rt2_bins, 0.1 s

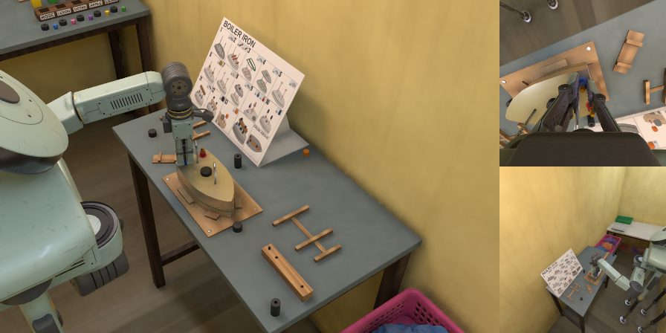R 575 272 92, 0 1 -100, 35 94 1, 13. Base. Camera 122 -726 1023, 41 62 -67, 83 -55 0

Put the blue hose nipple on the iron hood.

0 128 128 126 128 128 128 238 128 128 128
